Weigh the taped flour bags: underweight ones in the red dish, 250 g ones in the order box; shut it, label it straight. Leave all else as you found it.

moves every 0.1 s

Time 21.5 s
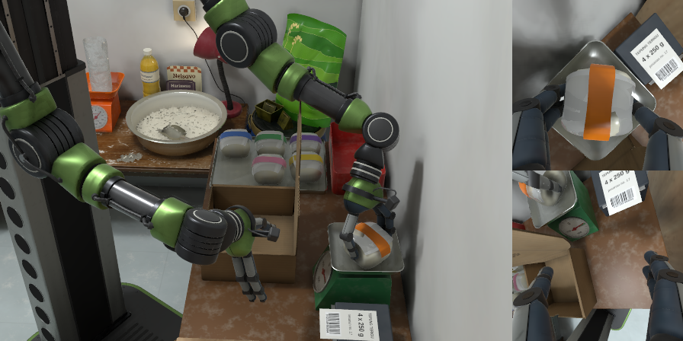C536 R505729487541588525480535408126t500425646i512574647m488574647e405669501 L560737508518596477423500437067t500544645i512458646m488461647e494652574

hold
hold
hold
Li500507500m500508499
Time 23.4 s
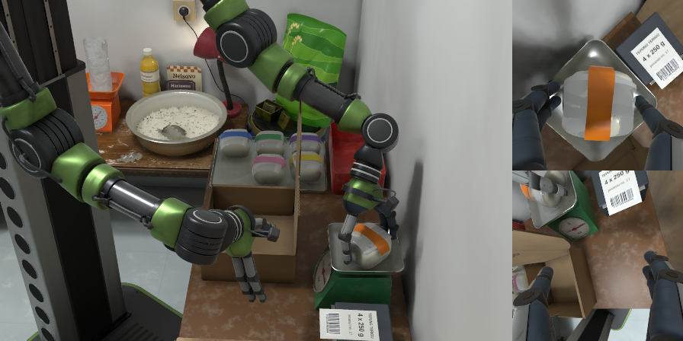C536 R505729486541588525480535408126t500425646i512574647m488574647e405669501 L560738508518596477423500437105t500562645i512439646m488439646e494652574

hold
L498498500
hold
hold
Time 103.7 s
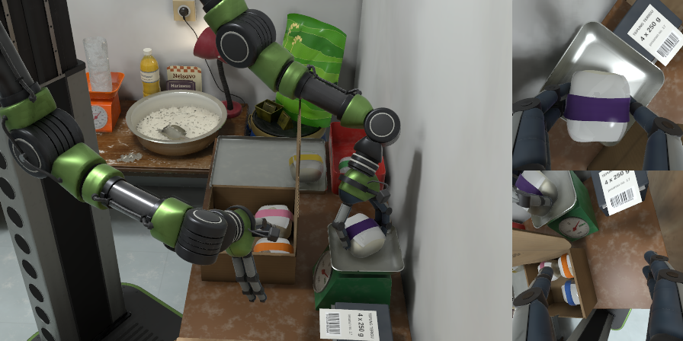C536 R505729486541588525480535408126t500425646i512574647m488574647e405669501 L558738515514596474413500451065t500542645i512458647m488461647e494654577

L498493501500500499500i500508499
L498482501t500489499i500508499
L498467505501499499500t500490499m500508499
L498453513501497498500m500509499
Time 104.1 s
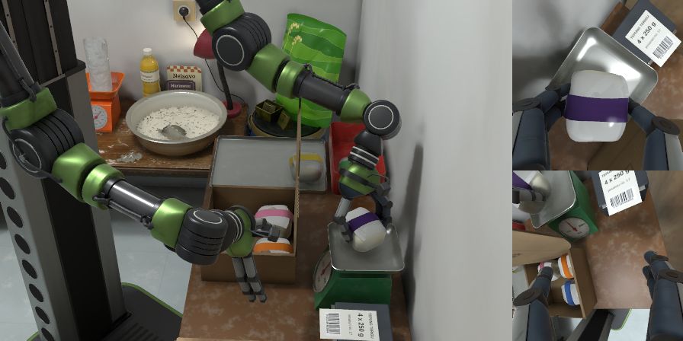C536 R505729486541588525480535408126t500425646i512574647m488574647e405669501 L558732515515596475413501451060t500538645i512460646m488461647e492656579

L498450528502494498500t500490499i500508500
L499460547502490498500
L501475561502486498500
L503490570502484498500i500509499
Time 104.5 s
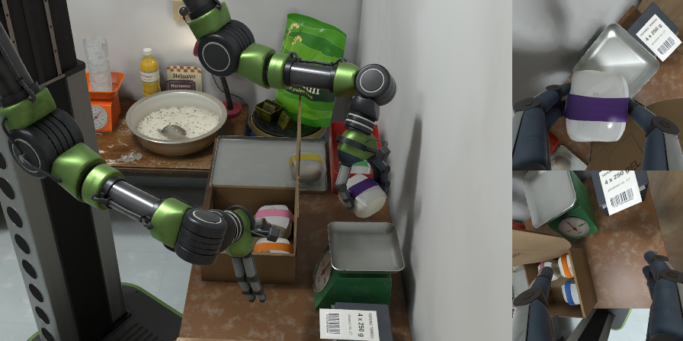C536 R504729487541588525480535408126t500425646i512574647m488574647e405669501 L558720530520596479419504441059t500537645i512460647m488461647e483664587

L504498573502483497500t500490498
L504504573502483497500m500509499
L504507573501483497500
L504509572501483497500
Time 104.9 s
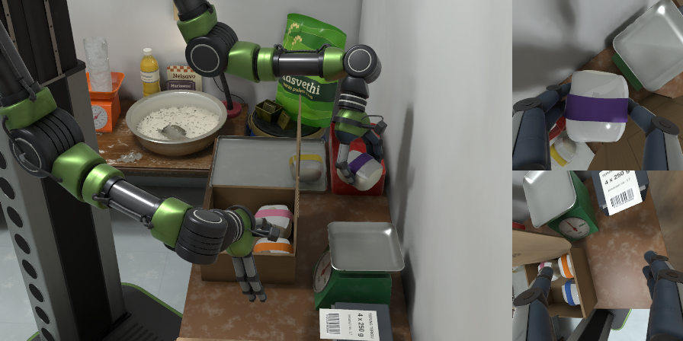C536 R505729487541588525480535408126t500425646i512574647m488574647e406669501 L560721553526595484432507427058t500536645i512461647m488462647e474670598

L504511572501483497500
L504512572501483498500
L504513572501483498500
L504513572501483497500
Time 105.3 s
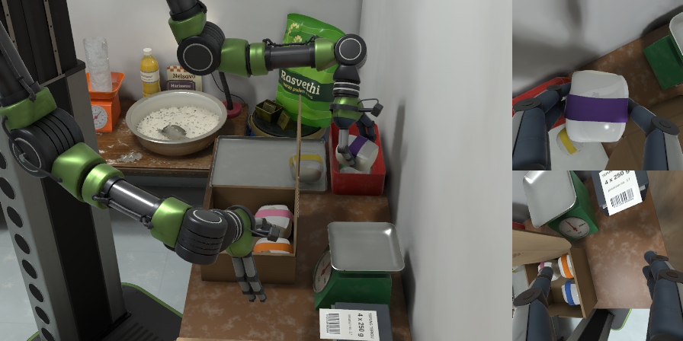C536 R505729487541588525480535408126t500425646i512574647m488574647e406669500 L562726577531595490447509416058t500536645i512461647m488462647e468673605

L504514572501482497500
L504514572501482497500
L504514572501482497500
L504514571502483497500
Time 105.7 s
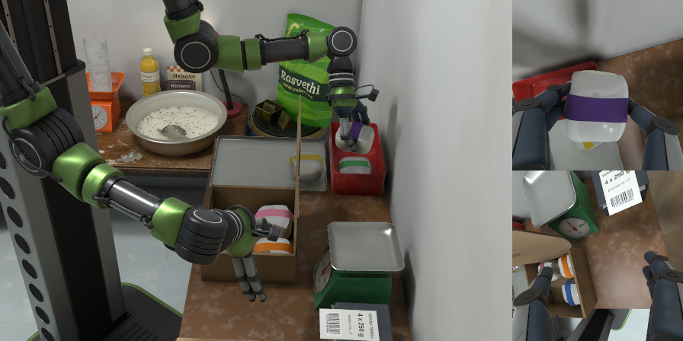C536 R505729487541588525480535408126t500425646i512574647m488574647e406669500 L564731600535594497465510407058t500536645i512461647m488462647e464674610

L504514571502483497500
L504514571502483497500
L504515570502484497500
L505521567502484498500m500509499
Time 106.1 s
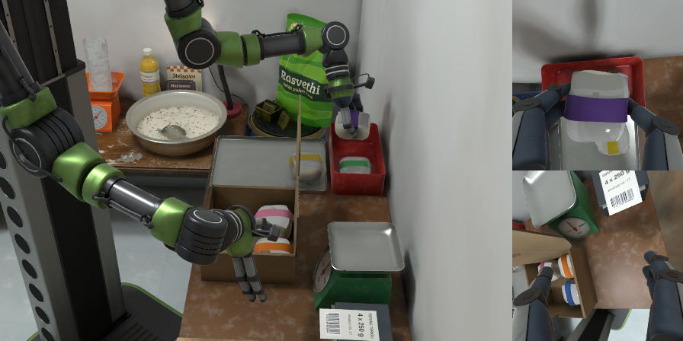C536 R505729487541588525480535408126t500425646i512574647m488574647e406669500 L565736623538592505483513402058t500536645i512461647m488462647e464674614

L505529557501487498500
L506540542501490498500
L506548526501494499500
L505549512
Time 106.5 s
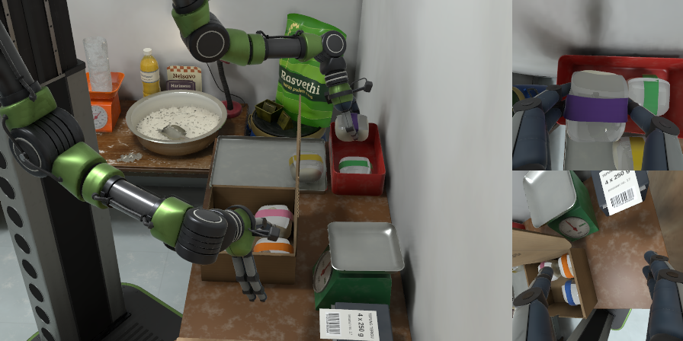C536 R505729487541588525480535408126t500425646i512574647m488574647e406669500 L568749637538592510494513401058t500536645i512461647m488462647e469672619

L503545504
L502538500
L501531499
L500527499
